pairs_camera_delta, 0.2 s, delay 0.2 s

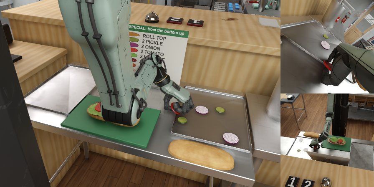R 167 84 996, 0 85 53, 95 16 -26, 17, tips 22 30 129, 23 79 131, 8 53 90, -13 48 80. Base. Camera 609, 4 -84 -54

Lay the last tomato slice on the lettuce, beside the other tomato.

position x=+5 y=+1 z=-2 grip=-9 thumb thumb_x=+0 thumb_y=+6 thumb_z=+0 index index_x=+1 index_y=-8 index_z=+0 middle middle_x=+0 middle_y=+0 middle_z=+0 ring ring_x=+0 ring_y=-1 ring_z=+0 | base forward=+0 left=+0 turn_left=+0.0
